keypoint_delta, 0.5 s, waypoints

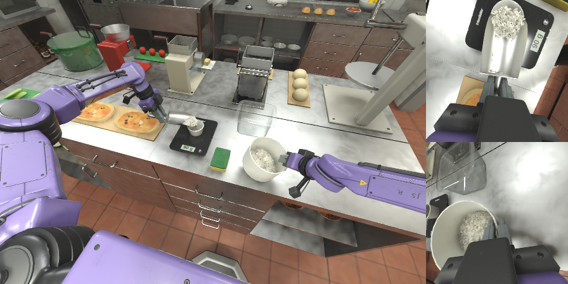R 262 529 339, -14 74 65, 93 33 -18, 11. L -222 527 557, 31 95 -5, -12 -1 -99, 17. Camera 613, 0 78 62, 100 0 0

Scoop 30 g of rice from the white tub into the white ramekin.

R527508495452458510423464516 L552460494424512527420511493
